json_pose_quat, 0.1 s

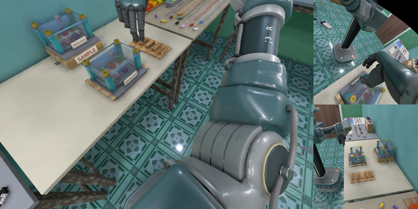R 451 -283 230, 0 1 -100, -68 73 0, 32, tips 14 23 124, 23 70 126, 6 70 125, -10 40 66, -21 39 59. Base. Head -41 57. Camera 106 -50 454, 41 -36 -84, -65 -76 0
{"arm": {"position": [0.451, -0.283, 0.230], "rotation": [0.003, -0.366, 0.931, 0.002], "gripper": 0.032, "thumb": [0.014, 0.023, 0.124], "index": [0.023, 0.070, 0.126], "middle": [0.006, 0.070, 0.125], "ring": [-0.010, 0.040, 0.066], "little": [-0.021, 0.039, 0.059]}, "base": [0.000, 0.000, 0.000], "head": [-0.714, 0.991]}

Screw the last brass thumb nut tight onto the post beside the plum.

{"done": true}
